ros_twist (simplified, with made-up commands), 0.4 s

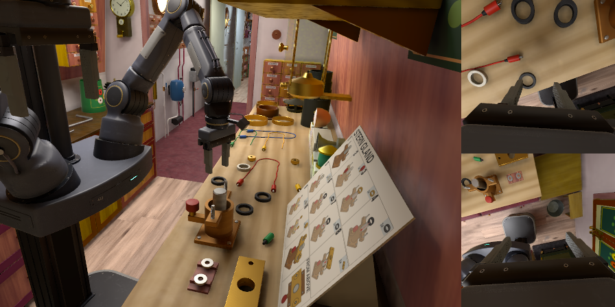R 371 -314 350, 0 0 -100, 0 -100 0, 110. L 428 132 72, 3 -1 -100, -32 -95 0, 60. Base. Camera 750 -629 453, -32 87 -38, 93 36 4

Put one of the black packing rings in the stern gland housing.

right_twist: {linear: {x: 0.000, y: 0.000, z: 0.000}, angular: {x: 0.00, y: 0.00, z: 0.00}}
right_gripper: {position: 0.110}
left_twist: {linear: {x: -0.012, y: 0.060, z: -0.015}, angular: {x: 0.02, y: 0.04, z: -0.12}}
left_gripper: {position: 0.061}
cmd_vel: {linear: {x: 0.000, y: 0.000}, angular: {z: 0.000}}
